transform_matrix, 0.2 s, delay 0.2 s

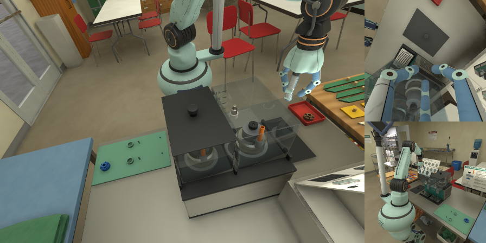R 477 254 1033, 0 0 -100, 99 11 0, 32, tips 0 -24 146, 21 12 146, -21 12 147. Base. Camera 868 -132 1418, -71 5 -70, 21 97 -15
matrix: -0.110 0.994 0.003 0.477 0.994 0.110 -0.004 0.254 -0.004 0.003 -1.000 1.033; gripper: 0.032; thumb: 0.000 -0.024 0.146; index: 0.021 0.012 0.146; middle: -0.021 0.012 0.147
base: 0.000 0.000 0.000

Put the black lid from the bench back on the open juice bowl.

matrix: -0.150 0.989 0.008 0.457 0.989 0.150 0.000 0.285 -0.002 0.008 -1.000 0.929; thumb: 0.000 -0.023 0.146
